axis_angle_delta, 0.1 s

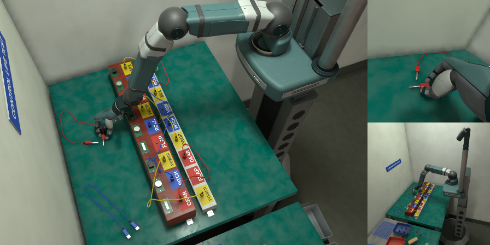R 711 -80 16, 31 38 -87, 71 -70 -5, 5, tips 15 32 125, 15 61 126, 6 43 74. Base. Camera 689 729 1226, -21 -51 -83, -92 38 0

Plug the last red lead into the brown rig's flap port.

position: -0.1 0.1 -0.2; rotation: 0.31 0.95 -0.10 0.3; gripper: 0.0; thumb: 0.1 0.9 -0.3; index: 0.2 -0.9 -0.4; middle: 0.0 0.0 -0.3
base: 0.0 0.0 0.0
